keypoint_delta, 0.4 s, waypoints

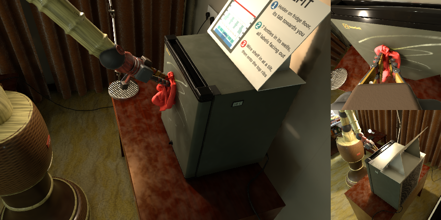R 27 639 837, 64 65 41, 54 0 -84, 14. Base. Camera 1780, 3 69 72, 100 -5 0

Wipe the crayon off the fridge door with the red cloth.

R532495404505498493498498503 B500500500
